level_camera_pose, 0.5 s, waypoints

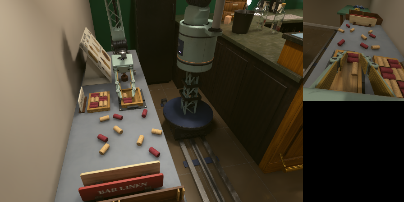R -142 571 866, 16 54 -82, -98 0 -19, 53. Base. Camera 625, -1 58 81, 100 1 0
R465643467516554418402500481053 B500500500

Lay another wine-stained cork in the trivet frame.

R464638466514555417401500483060
